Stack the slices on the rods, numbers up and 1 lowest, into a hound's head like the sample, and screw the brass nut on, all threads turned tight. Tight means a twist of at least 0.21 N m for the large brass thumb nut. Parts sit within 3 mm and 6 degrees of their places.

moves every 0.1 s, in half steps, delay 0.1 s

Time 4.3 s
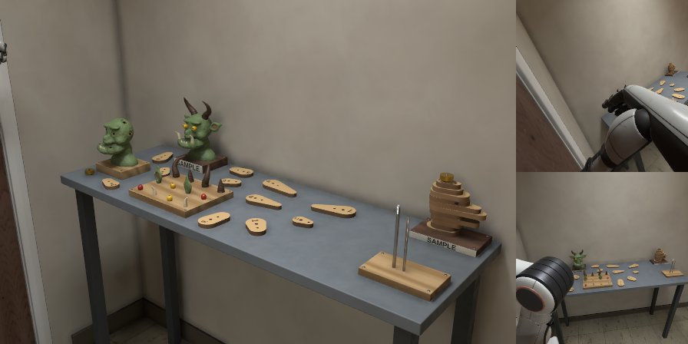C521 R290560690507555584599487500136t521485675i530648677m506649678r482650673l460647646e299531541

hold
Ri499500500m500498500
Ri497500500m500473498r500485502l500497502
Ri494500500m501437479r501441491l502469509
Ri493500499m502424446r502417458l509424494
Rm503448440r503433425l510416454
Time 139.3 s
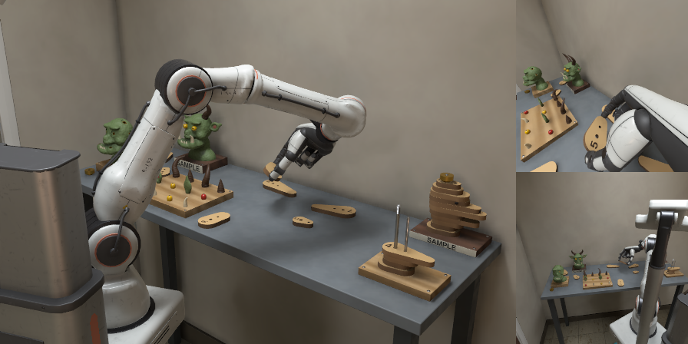C521 R517630615437576516524500597056t521513677i521617678m509564591r485560582l469558574e458555535

R533482406498556499500
R532482408498556499500
R531482410497556498500
R530482411497554498500
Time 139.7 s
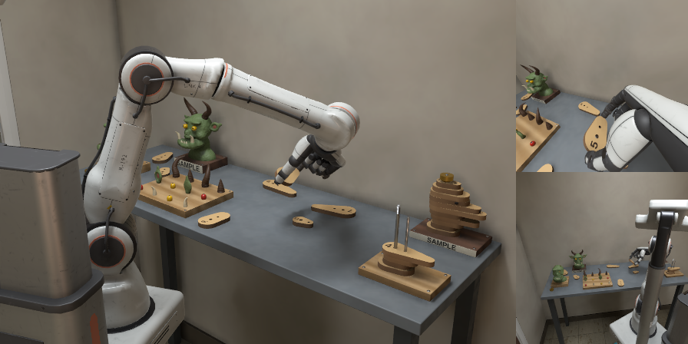C521 R525627598447575539559500581056t521513677i521617678m509564591r485560582l469558574e446550526

R531482410497556498500
R529482413497556498500
R530482411497556498500
R530482411496556499500
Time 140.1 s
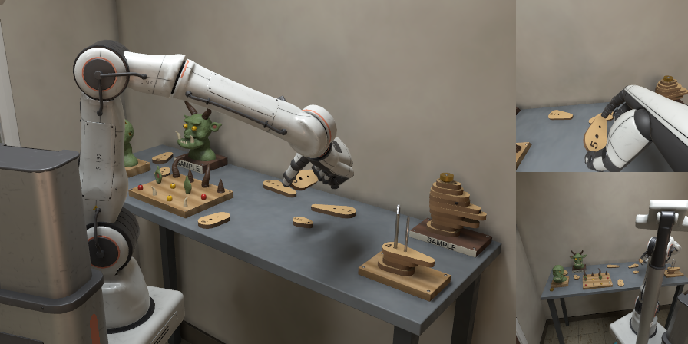C521 R533623579468576557588500548056t521513677i521617678m509564591r485560582l469558574e428547522

R530482414496556499500
R532480415491554499500
R533480418487552498500
R529482430480546498500
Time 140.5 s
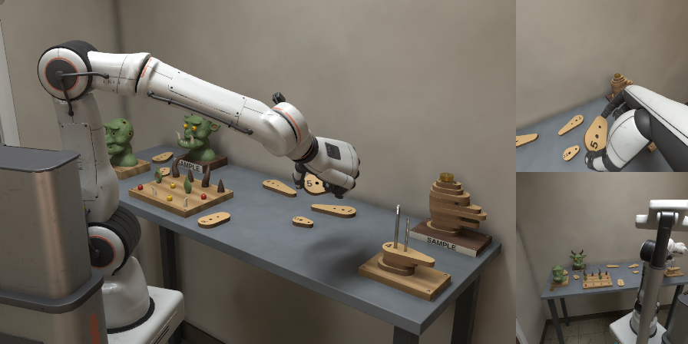C521 R542619558498577563600501503056t521513677i521617678m509564591r485560582l469558574e410547524

R525482442474538502500
R526480452473532503500
R525482457473528503500
R524482458472526505500
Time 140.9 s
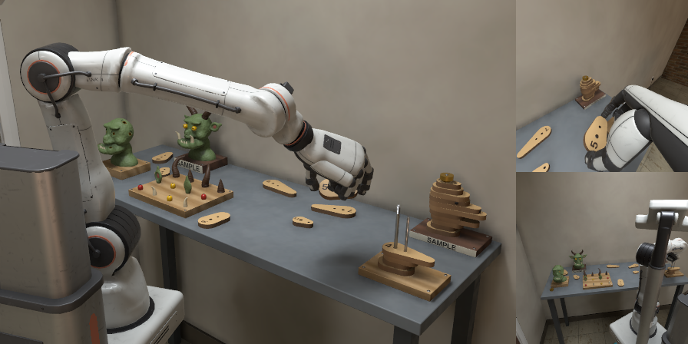C521 R548616545511585552597502477056t521513677i521617678m509564591r485560582l469558574e406548523

R527484458473526508500
R530484453472526509500
R535482446470528511500
R542478436468530514500
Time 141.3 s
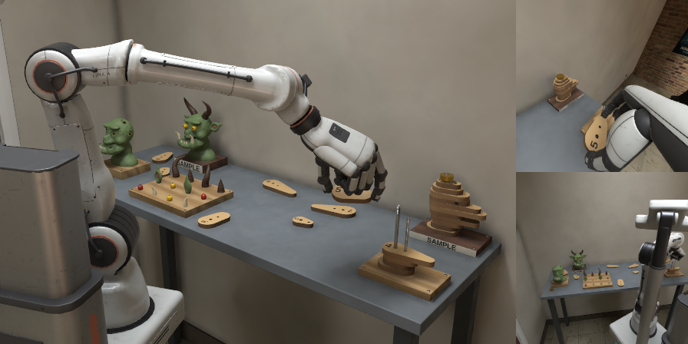C521 R553614534514593532590501457056t521513677i521617678m509564591r485560582l469558574e409547522

R550476428467532519500
R551480433471528517500
R545488449479520512500
R538492470488510506500
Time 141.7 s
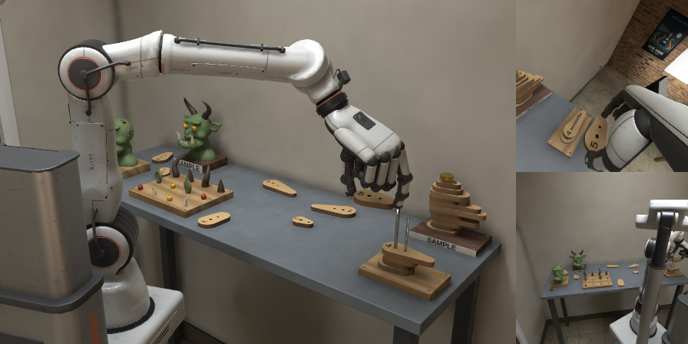C521 R563610516506599509577501436056t521513677i521617678m509564591r485560582l469558574e429547522

R531498490493504503500
R517500500
hold
hold
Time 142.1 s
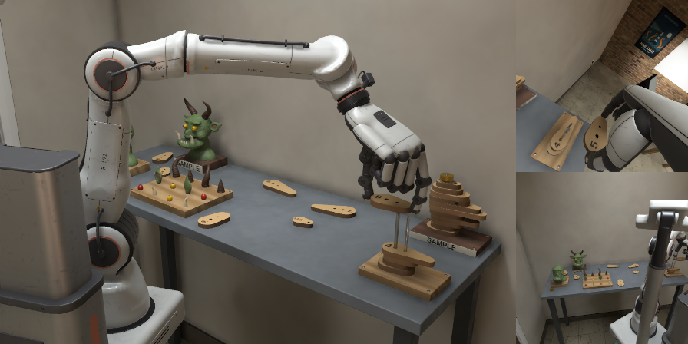C521 R569610513504600505574501433056t521513677i521617678m509564591r485560582l469558574e435547523

hold
hold
hold
R498498503
hold
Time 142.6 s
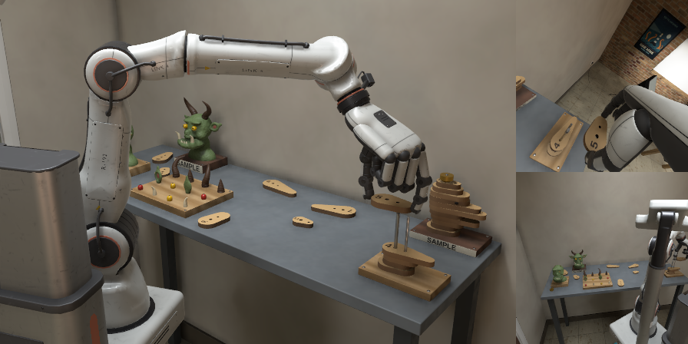C521 R569609513504600505574500433056t521513677i521617678m509564591r485560582l469558574e434547523

hold
hold
R512500518
R525502534
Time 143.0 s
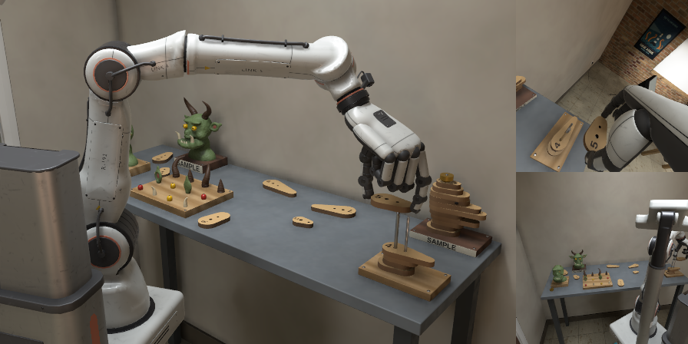C521 R569609515504600505574500433056t521513677i521617678m509564591r485560582l469558574e435548523

R535506548
R536512549
R527514538
R516514523
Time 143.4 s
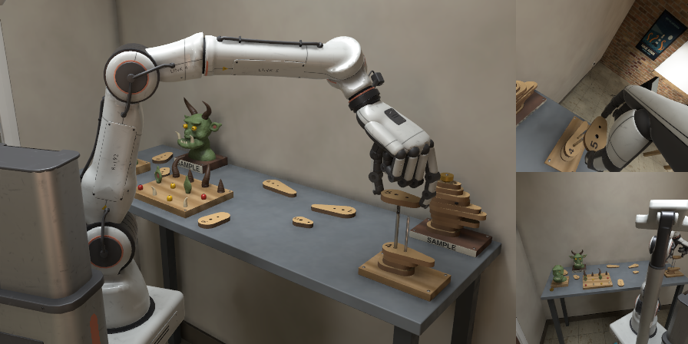C521 R577612525504600504574500433056t521513677i521617678m509564591r485560582l469558574e444549525

R506510512
R502510504
R499508502501500498500
R497506501
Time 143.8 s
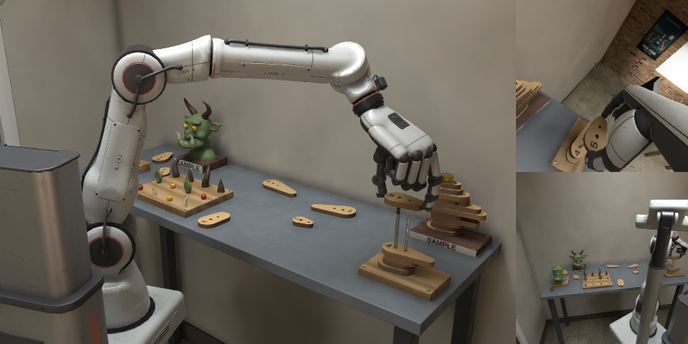C521 R578614526504600505574500433056t521513677i521617678m509564591r485560582l469558574e445550526

R497504501
R498502499
hold
hold
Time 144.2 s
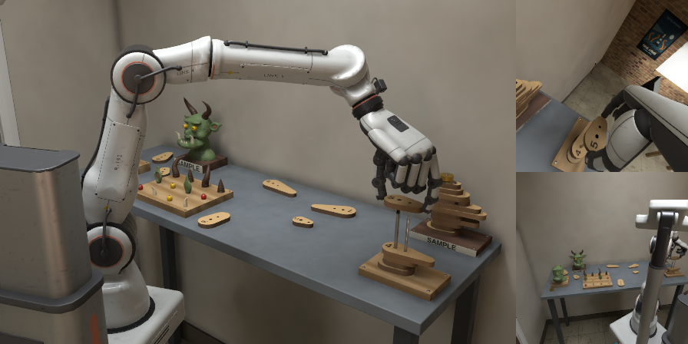C521 R578615526505600505574500433056t521513677i521617678m509564591r485560582l469558574e445550526

hold
R497506501
R497514501
R497522501
R499524502
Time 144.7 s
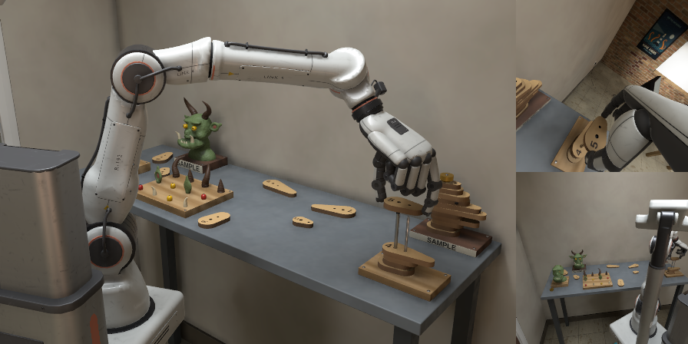C521 R578617526505600505574500433056t521513677i521617678m509564591r485560582l469558574e445550526

R499528502500502500500
R497534501501502498500
R496542499506500495500
R495548497512500489500
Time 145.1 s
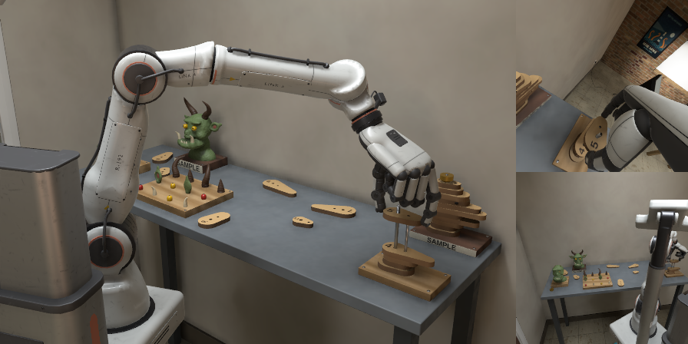C521 R578624526505600505574500432056t521513677i521617678m509564591r485560582l469558574e445550526

R493554495519500484500
R493554495520500482500
R494542498515500486500
R496528499
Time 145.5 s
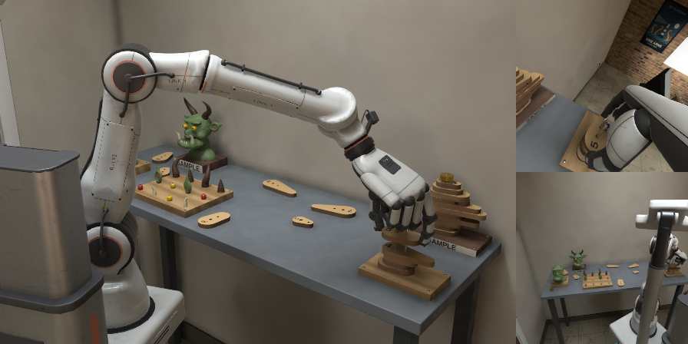C521 R578637526516597518574501433056t521513677i521617678m509564591r485560582l469558574e440548524

R497516501
R499512502
R499506502
hold
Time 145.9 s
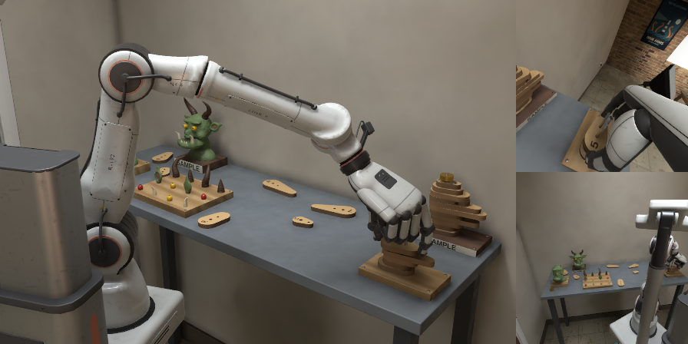C521 R578640526517597519574500433056t521513677i521617678m509564591r485560582l469558574e441548524

hold
Rt500503500i500497500
R499496502t500499500i500499500
Ri500501500
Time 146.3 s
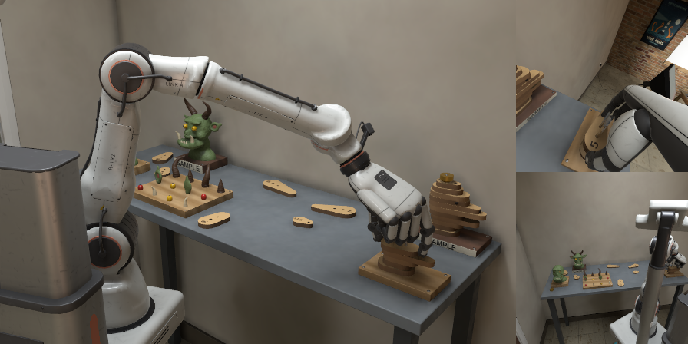C521 R578640526517597519574500433056t521513677i521617678m509564591r485560582l469558574e441548524

R496496499t500498500i500502500
R490490490t500498500i500502500
R480482479t500497500i500503500
R470478470t500492500i500509500m500499505r500498503l501498503
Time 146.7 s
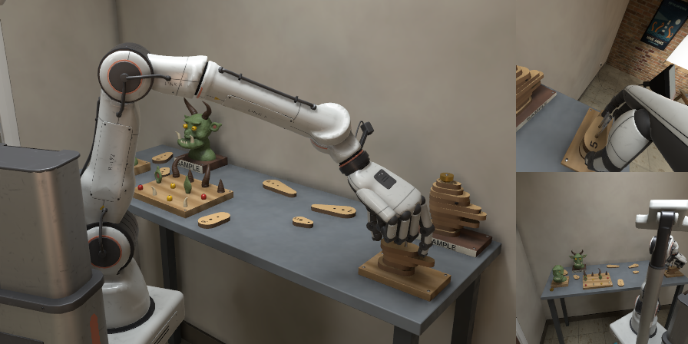C521 R577639524517597519574500433060t521511677i520620678m509564591r485560582l469558574e438548523

R465472463501500498500t501487500i501514500m500499508r501496505l501497504
R462450464505500496500t501484500i501517500m500500509r500498509l501498508
R461428473507502493500t501485500m500499508r500500507
R472406505516502484500t500487498i500513497r500501505
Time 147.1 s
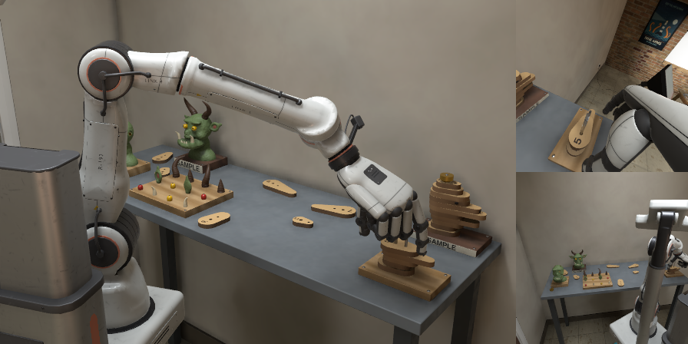C521 R570633518519596521574500433081t521497677i521636679m509562599r486556588l470555579e430547522

R484400540525502478500m500500503r500500503l500500502
R491402569531502473500m500500502l500500502
R490416585532504471500i500502500
R484432596529504472500
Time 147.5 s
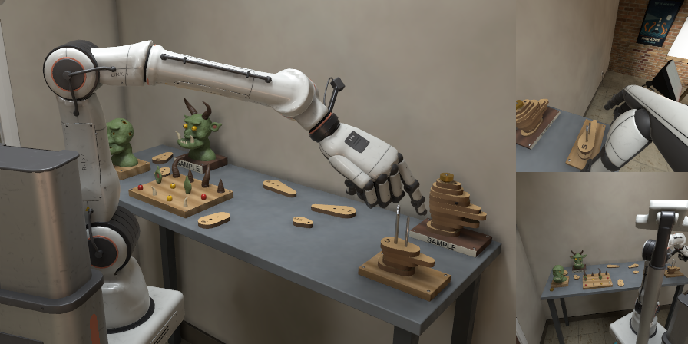C521 R567609528537585538572500431099t521484675i521648676m509562605r486557594l469555584e411547522

R480446603528502473500
R477460603524502480500
R475470599516502487500
R471474609507502493500
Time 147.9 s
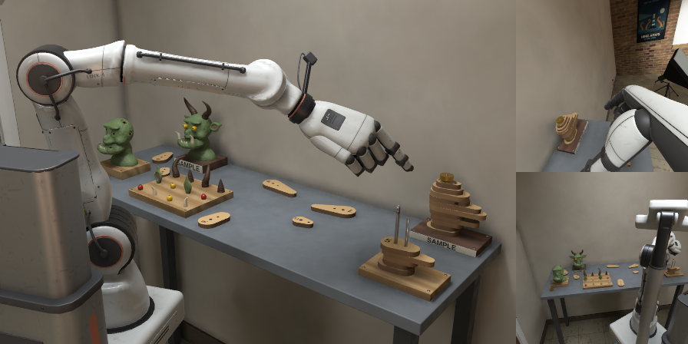C521 R564598547551570550570500429100t521484675i521649676m509562606r486557594l469556585e404548519

R466480620503502499500
R464484626502502501500
R461490624500502500500
R457496626500502500500
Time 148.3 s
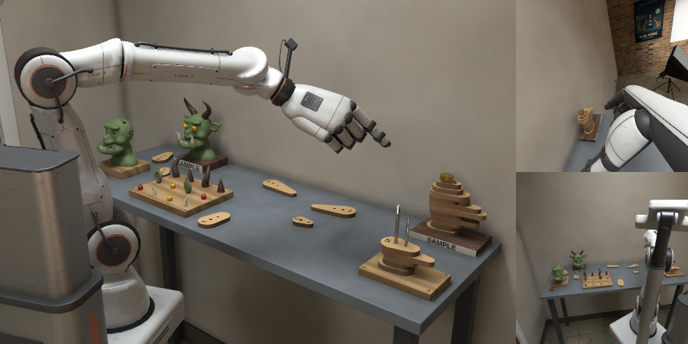C521 R557593572555567550568500426100t521484675i521649676m509562606r486557594l469556585e405548513

R456502623502502501500
R455512622502502501500
R453518621502502501500
R450524618501502503500
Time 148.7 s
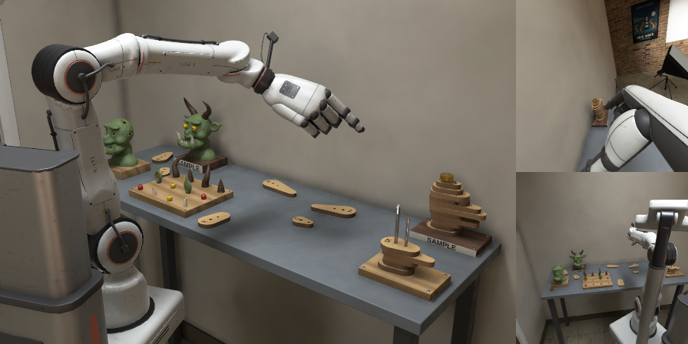C521 R546593602558566548565499424100t521484675i521649676m509562606r486557594l469556585e418547518

R448532617501502503500
R447544612497502505500
R446556606492502512500
R450566594487500518500
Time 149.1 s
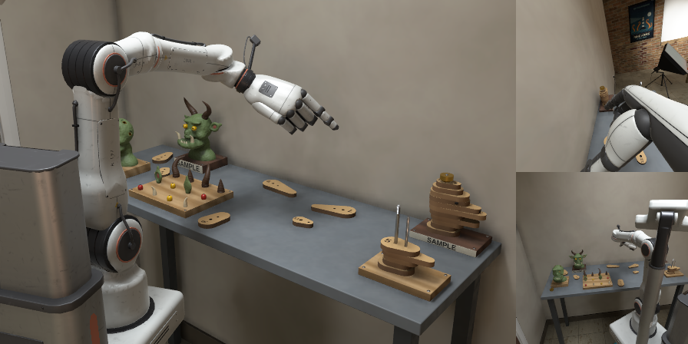C521 R536599624558568545562499422100t521484675i521649676m509562606r486557594l469556585e426547529

R451578585483500525500
R453590575480502530500
R457598562480502530500
R460608550481500528500
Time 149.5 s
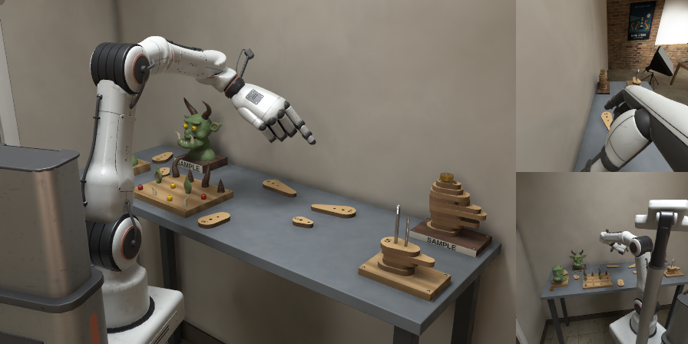C521 R524616642547581535560499420100t521484675i521649676m509562606r486557594l469556585e433551549

R467606538483500525500
R477588523490500518500
R486568513495500511500
R494550505
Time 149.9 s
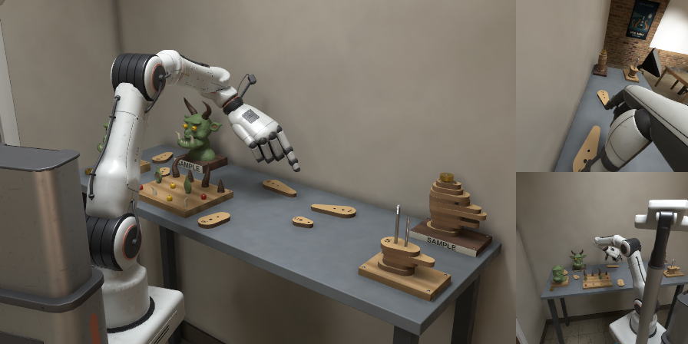C521 R516638651533591524559499419100t521484675i521649676m509562606r486557594l469556585e437559565

R501536506
R501518503501498503500
hold
R499498497
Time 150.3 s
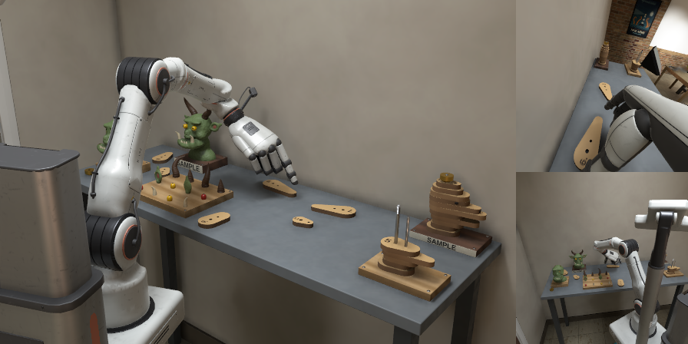C521 R515647652530593523559500419100t521484675i521649676m509562606r486557594l469556585e439561568

R501498496500500500500
hold
R501498498
hold
hold
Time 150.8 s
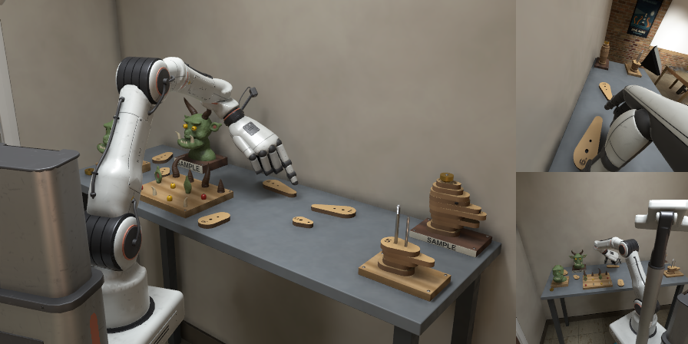C521 R515647652530593523559500419100t521484675i521649676m509562606r486557594l469556585e439561568

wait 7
R506512502
R512526504498500499500
R513536502
R509536501500502500500
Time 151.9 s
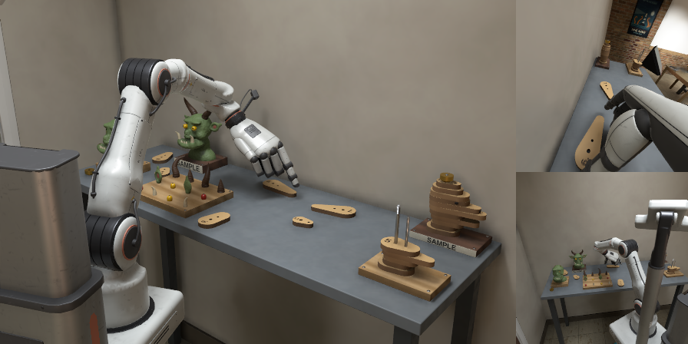C521 R517650653531593522559499419100t521484675i521649676m509562606r486557594l469556585e440562570

R504530501
R503522499
R501514498
R499510497
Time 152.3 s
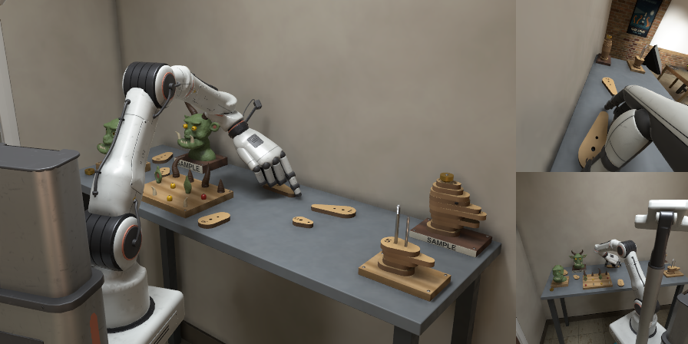C521 R518657653531593521558499419100t521484675i521649676m509562606r486557594l469556585e441565573

R499508497
R499506497
R498506499
hold
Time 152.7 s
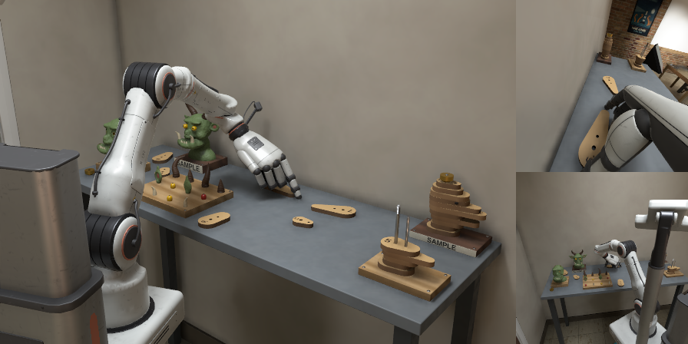C521 R518658653530593522559500419100t522484675i521649676m509562606r486557594l469556585e441565573

hold
Rt499501500
Ri500499500
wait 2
Rt499502500i501499501
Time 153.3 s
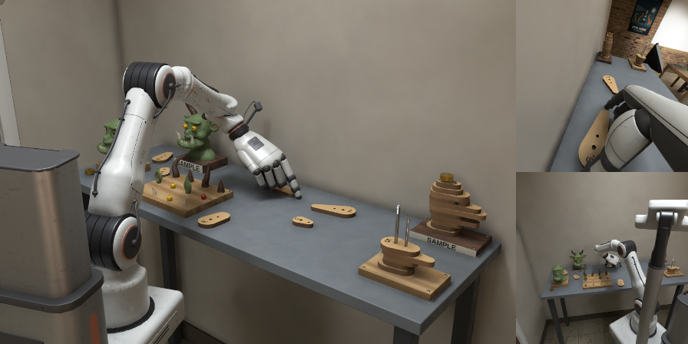C521 R518658653530593523559501419100t522484675i521649676m509562606r486557594l469556585e441565572

hold
Rt499512503i500488503
R499500497t499513503i499489502
R499498497i499491501
